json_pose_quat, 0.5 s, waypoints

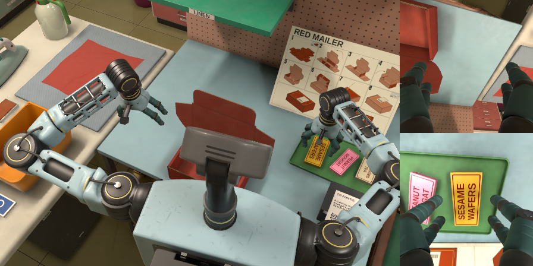R 560 -214 882, 0 0 -100, 19 98 0, 69, tips 19 -43 131, 19 43 131, -19 43 131, -19 -43 131. L 414 338 1050, 26 0 -97, -1 100 0, 112, tips 19 66 131, 19 -67 131, -19 -66 131, -19 66 131. Base. Camera -317 -89 2011, 58 19 -79, 28 -96 -3
{"right": {"position": [0.560, -0.214, 0.882], "rotation": [0.001, 0.094, 0.996, 0.000], "gripper": 0.069, "thumb": [0.019, -0.043, 0.131], "index": [0.019, 0.043, 0.131], "middle": [-0.019, 0.043, 0.131], "ring": [-0.019, -0.043, 0.131]}, "left": {"position": [0.414, 0.338, 1.050], "rotation": [0.131, -0.003, 0.991, 0.000], "gripper": 0.112, "thumb": [0.019, 0.066, 0.131], "index": [0.019, -0.067, 0.131], "middle": [-0.019, -0.066, 0.131], "ring": [-0.019, 0.066, 0.131]}, "base": [0.000, 0.000, 0.000]}

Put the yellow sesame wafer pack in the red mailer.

{"right": {"position": [0.561, -0.215, 0.838], "rotation": [0.000, 0.098, 0.995, 0.000], "gripper": 0.070}, "left": {"rotation": [0.132, -0.003, 0.991, 0.000], "index": [0.019, -0.066, 0.131]}}
